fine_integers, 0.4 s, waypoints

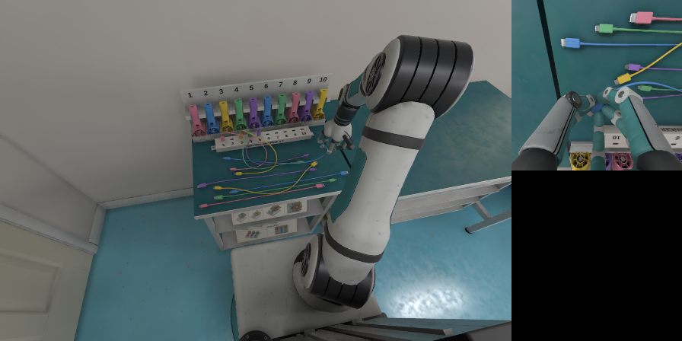R 527 -229 76, 0 0 -100, 79 62 0, 15, tips 0 -10 146, 15 -6 144, 8 16 146, -7 18 145, -12 -9 143. Base. Head -10 56. Camera 12 173 756, 55 -10 -83, -17 -99 0
52659,-22931,7634,-13748,-28236,-39,1540,0,-1030,14585,1466,-581,14407,777,1560,14591,-748,1787,14477,-1222,-868,14346,0,0,0,-1719,9731

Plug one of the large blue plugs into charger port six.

53234,-17644,7424,-5304,-31313,27,22,0,270,13785,266,-81,13607,-23,-140,13491,-48,187,13577,-122,132,13546,3,0,-1,-1724,9730
